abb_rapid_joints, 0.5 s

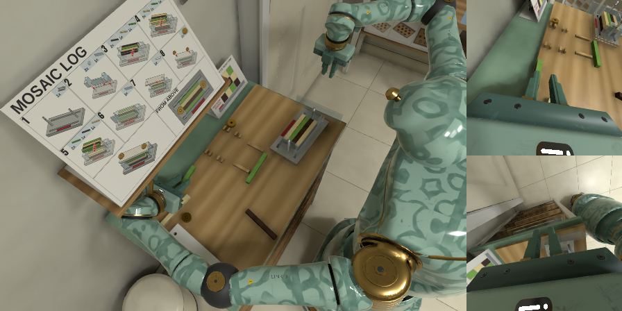R joints 120 70 -95 119 -122 118 -75, 446 -331 142, 0 -1 -100, -100 10 0, 16. L joints 92 38 -84 48 -65 89 -115, 662 216 70, 4 -83 -56, -100 -6 1, 21. Torso joints 209. Base. Camera 248 451 972, 32 -38 -87, -84 -54 -7
T_ROB_R: MoveAbsJ [119.5,70.5,-95.1,119.4,-121.5,118.4,-75.5], vmax, fine, tool0;
T_ROB_R: g_MoveTo 16.1;
T_ROB_L: MoveAbsJ [91.7,37.8,-84.3,47.9,-65.1,88.9,-115.4], vmax, fine, tool0;
T_ROB_L: g_MoveTo 21.1;
Set_torso [208.9];
Set_base [0.0,0.0,0.0];

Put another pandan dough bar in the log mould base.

T_ROB_R: MoveAbsJ [119.5,70.5,-95.1,119.3,-121.4,118.4,-75.5], vmax, fine, tool0;
T_ROB_L: MoveAbsJ [91.9,36.0,-84.6,44.6,-65.4,89.9,-116.8], vmax, fine, tool0;
Set_base [0.0,-0.1,0.0];
